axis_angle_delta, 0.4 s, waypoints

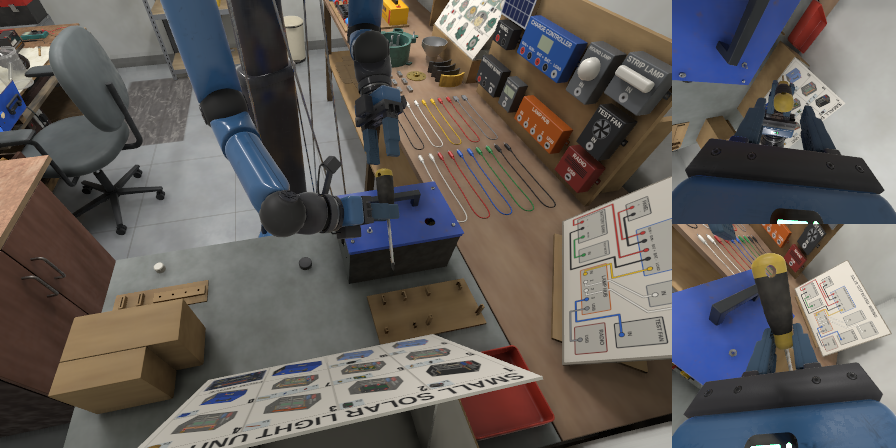R 509 -67 237, 19 89 -41, 68 18 71, 26. L 425 -13 304, 71 -40 -58, 68 19 71, 50. Base. Camera 811 -401 726, -53 37 -76, 58 81 -1

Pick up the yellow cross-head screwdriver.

right position: 0.0 0.0 0.0; rotation: -0.61 -0.76 0.21 0.1; gripper: 0.0
left position: 0.9 -0.7 -0.7; rotation: -0.26 -0.10 -0.96 0.7
base: 0.0 0.0 0.0
